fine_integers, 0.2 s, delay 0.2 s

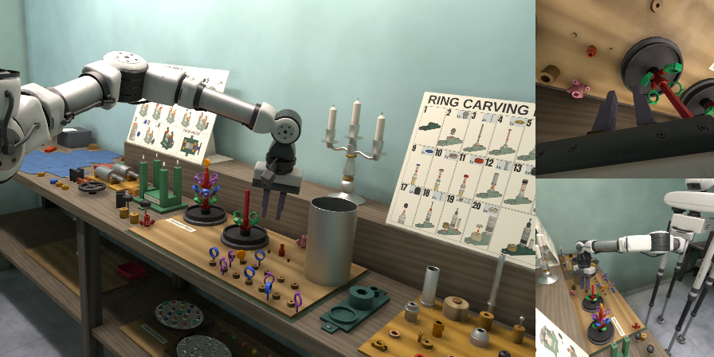R 814 -143 93, 10 17 -98, -51 86 10, 24. Camera -34 -705 461, 80 54 -27, 58 -81 7
81426,-14268,9313,-7775,28896,2103,2361

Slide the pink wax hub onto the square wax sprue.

81706,-14691,9191,-27,29934,2151,2361
